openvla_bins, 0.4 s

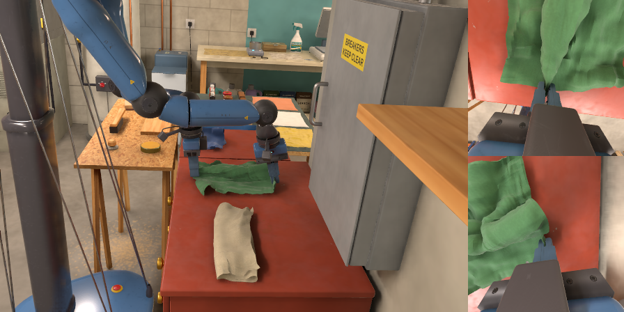R 126 68 1307, 18 86 48, 98 -18 -5, 2. L -126 49 1349, 4 91 40, 4 40 -91, 9. Base. Camera 1530, 6 -91 -40

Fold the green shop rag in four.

128 128 128 128 128 128 0 128 132 129 128 128 128 0 128 128 128
